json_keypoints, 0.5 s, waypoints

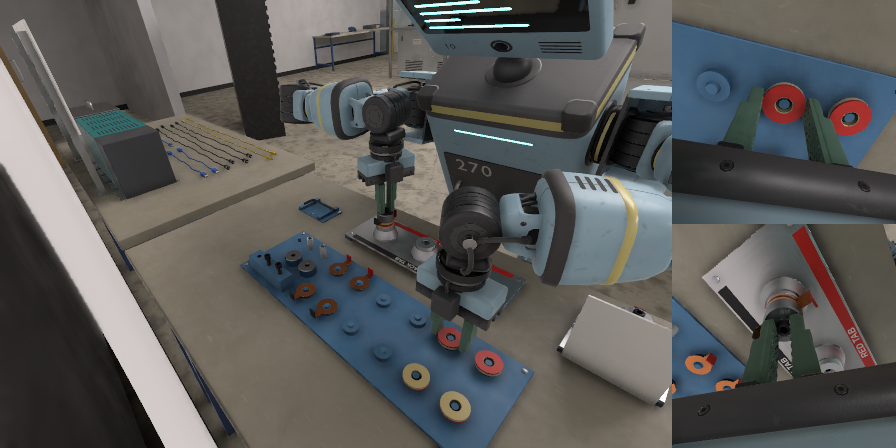R 376 -119 969, 0 0 -100, -93 37 0, 13. L 538 146 908, -1 0 -100, 1 100 0, 37. Base. Camera 882 293 1347, -55 -64 -54, -72 69 -7
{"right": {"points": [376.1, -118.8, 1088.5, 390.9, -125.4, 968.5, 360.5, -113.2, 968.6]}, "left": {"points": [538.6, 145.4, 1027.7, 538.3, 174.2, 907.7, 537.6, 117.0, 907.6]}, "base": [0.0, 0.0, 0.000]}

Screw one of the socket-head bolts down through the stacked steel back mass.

{"right": {"points": [376.7, -118.9, 1088.0, 383.5, -126.0, 968.0, 368.9, -112.4, 968.0]}, "left": {"points": [538.5, 144.7, 1028.1, 538.3, 171.6, 908.3, 537.6, 119.3, 907.9]}, "base": [0.1, 0.2, 0.000]}
